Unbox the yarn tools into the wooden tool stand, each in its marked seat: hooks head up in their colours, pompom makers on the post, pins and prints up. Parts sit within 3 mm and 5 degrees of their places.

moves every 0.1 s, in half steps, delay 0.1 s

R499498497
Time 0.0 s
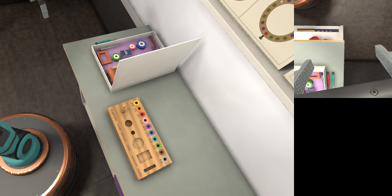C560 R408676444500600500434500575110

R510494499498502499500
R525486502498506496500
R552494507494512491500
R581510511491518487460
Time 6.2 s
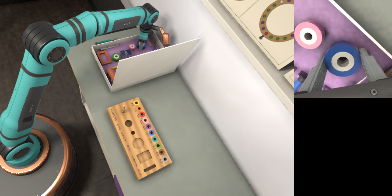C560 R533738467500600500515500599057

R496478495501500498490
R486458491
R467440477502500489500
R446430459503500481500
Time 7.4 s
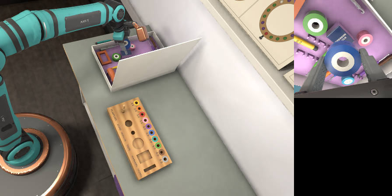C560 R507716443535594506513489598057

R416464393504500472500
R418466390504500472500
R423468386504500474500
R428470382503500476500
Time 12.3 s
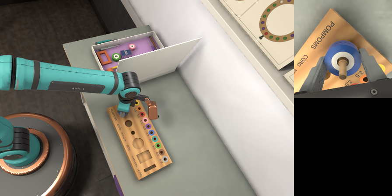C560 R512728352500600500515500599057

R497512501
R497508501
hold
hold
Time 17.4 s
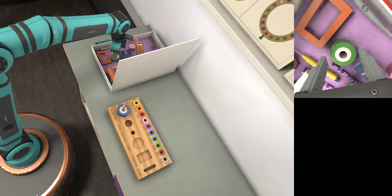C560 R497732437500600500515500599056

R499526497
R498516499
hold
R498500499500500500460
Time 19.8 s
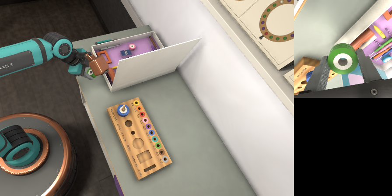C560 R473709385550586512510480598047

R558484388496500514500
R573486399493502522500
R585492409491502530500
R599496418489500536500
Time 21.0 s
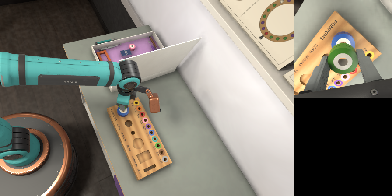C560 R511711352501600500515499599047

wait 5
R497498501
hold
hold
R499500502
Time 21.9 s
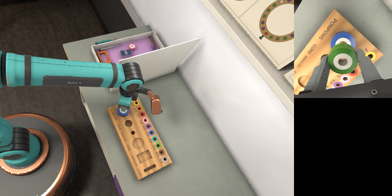C560 R512713352500600500515500599047

R499504502
R499514502
R497524501
R497530501
R497532501
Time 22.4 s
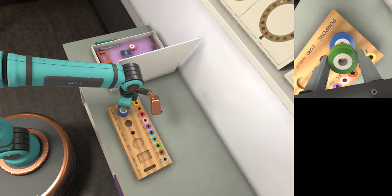C560 R512715352500600500515500599047

R497528501
R498524499
R498522499
R498522499
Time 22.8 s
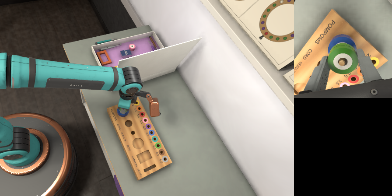C560 R512720352500600500515500599047

R497522501
R497518501
R497512501
R497508501
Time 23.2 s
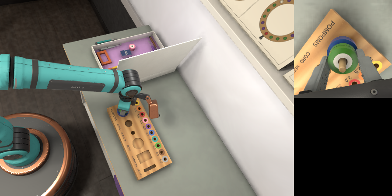C560 R512724352500600500515500599047

hold
hold
R497498501501500498500
hold
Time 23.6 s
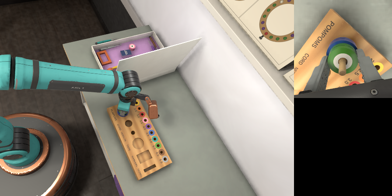C560 R512725352500600500515500599047

hold
hold
R499498502500500500510
R499498502500500500508
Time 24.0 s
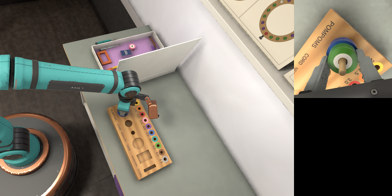C560 R512725352500600500515500599047

hold
hold
R497486498
R497466498
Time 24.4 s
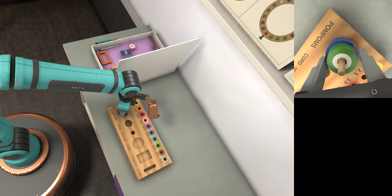C560 R512726352500600500515500599055

R485454502500500493500
R460458511504500479500
R433468520505500465500
R415474530506500457500
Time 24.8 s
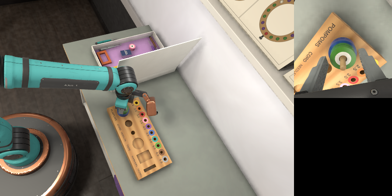C560 R509719353507600501515498599055

R411478541506500452500
R409482551507500450500
R410484564508500453500
R417484576509500456500
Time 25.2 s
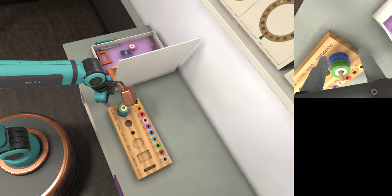C560 R494716360534594505514490599055

R424484587508498460491
R437486597508498465500
R446488608507498469500
R464492621505500477500
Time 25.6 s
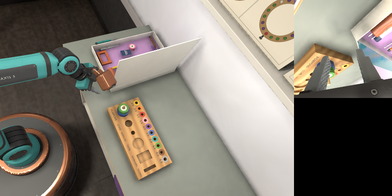C560 R481714375555583508510484598046

R478496633504500486500
R499502641500498496500
R515508642499496506500
R533512639494492513500
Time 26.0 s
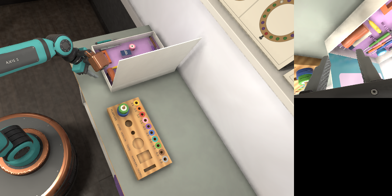C560 R478713396561578509509482598046

R548514634492490521500
R560518627489486526500
R567520620487484532500
R574522612486482534500
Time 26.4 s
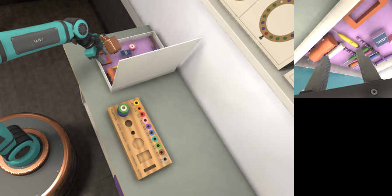C560 R486716419551586508504488599046

R580522607487480536500
R584524603487480539500
R588528597488478542500
R589530591491478541500
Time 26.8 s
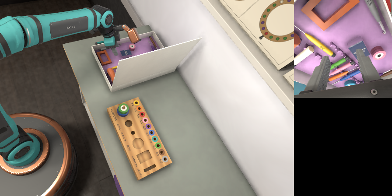C560 R499720438530595504495497600046

R587532587492480540500
R579532578495484535500
R567534570495486530500
R550530555497490519500
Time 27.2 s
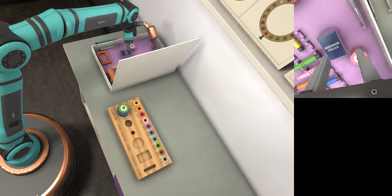C560 R513726453507600501484500599046

R532524544498496511500
R516514527500498504500
hold
R502500504
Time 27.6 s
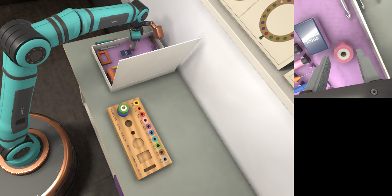C560 R519730460500600500480500598046

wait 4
R499498497
hold
hold
R500512496
R500526496
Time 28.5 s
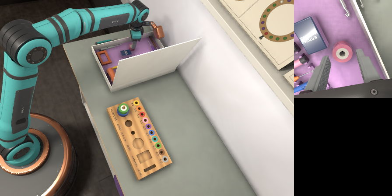C560 R519731460500600500480500598046

R500534496500502500500
R499532497
R499524497
R498516499
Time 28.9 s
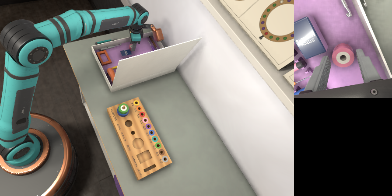C560 R519736460500600500481500598046

hold
R498500499500500500460
R499496497500500500460
R499496497500500500464
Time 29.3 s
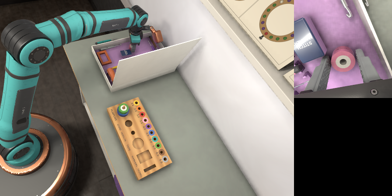C560 R519738460500600500481500598036

hold
R500492500
R498476499
R495456497501500498500
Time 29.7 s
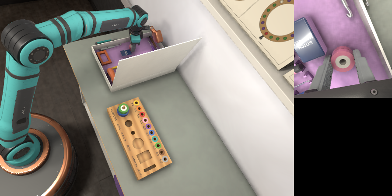C560 R519738460500600500481500598036

R484434480503500492500
R468418461504500486500
R454408438507500478500
R446404424508500476500
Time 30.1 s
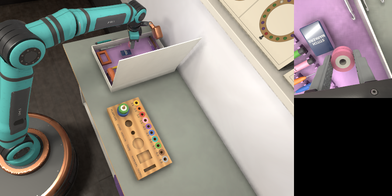C560 R516727456505600501481500598036

R443410414509500475500
R442414407507500474500
R445418404507500474500
R445418399506500475500
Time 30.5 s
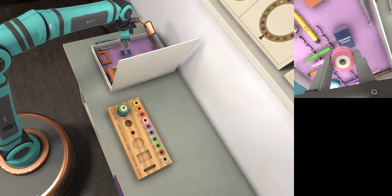C560 R507712442520598506481497598036

R447422396508500476500
R448426392507500478500
R451430389507502478500
R454432386506502480500
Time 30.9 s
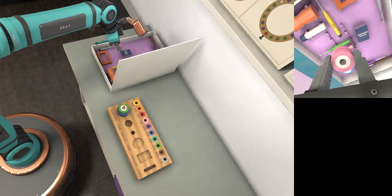C560 R499699424533594511480496598036

R458436382504502482500
R462440377503500483500
R465446374504500486500
R470452370502500489500
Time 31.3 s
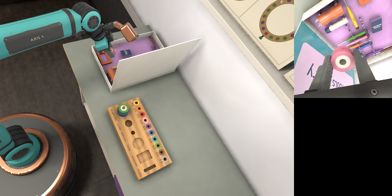C560 R492689404543589514480494598036

R477458367501502494500
R485468366
R497480361498502503500
R511494363496502510500
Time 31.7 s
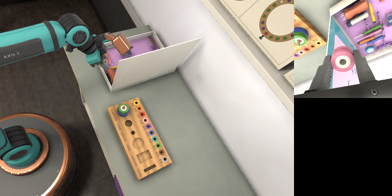C560 R489683382546588515481493598036

R528514369493502519500
R543532378490502527500
R559554398488502535500
R571572421486500541500
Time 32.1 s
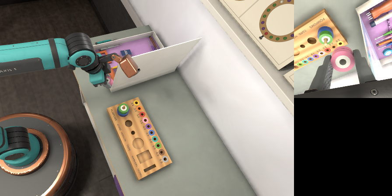C560 R494685360536593512482495598036

R575586448486500545500
R576594470486500545500
R565592487487502539500
R550584496490502531500
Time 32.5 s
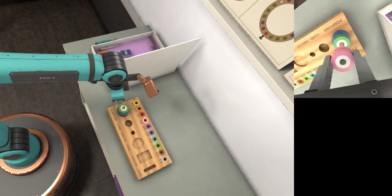C560 R507700352512599504483498599036

R529568502
R515552502496500510500
R503532502
hold
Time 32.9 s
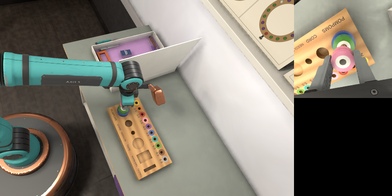C560 R512711352500600500484500599036

hold
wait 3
R497500501
R497502501
R497506501
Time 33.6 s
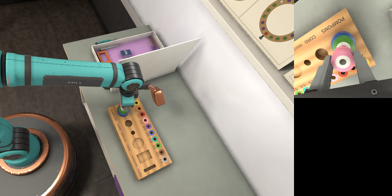C560 R512713352500600500484500599036

R500508500
R498512499
R498516499
R497522501
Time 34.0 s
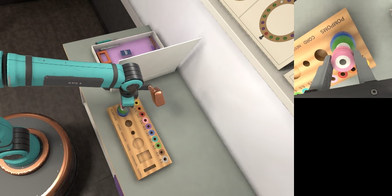C560 R512714352500600500484500599036

R497524501
R497522501
R498518499
R498512499
